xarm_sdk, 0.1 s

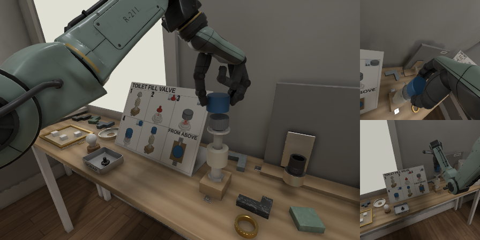R 676 19 289, -1 0 -100, 82 -57 -1, 52, tips 19 20 149, 31 91 150, 8 90 150, -13 52 68. Base. Camera 298 -230 416, 64 67 -38, 71 -70 -4
arm.set_servo_cartesian([676.0, 18.7, 288.8, -179.7, 0.3, 55.1])
arm.set_gripper_position(384)
arm.move_thumb(19.3, 19.5, 148.6)
arm.move_index(30.6, 90.9, 150.3)
arm.move_middle(7.9, 90.4, 149.9)
arm.move_ring(-13.3, 51.6, 67.9)
base.move(0.0, 0.0, 0.0)

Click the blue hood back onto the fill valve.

arm.set_servo_cartesian([677.7, 15.1, 279.7, -180.0, -0.1, 57.6])
arm.set_gripper_position(275)
arm.move_thumb(20.3, 37.2, 145.7)
arm.move_index(29.7, 81.9, 149.1)
arm.move_middle(7.9, 82.5, 147.9)
arm.move_ring(-13.3, 51.7, 67.9)
base.move(-0.1, 0.0, 0.0)
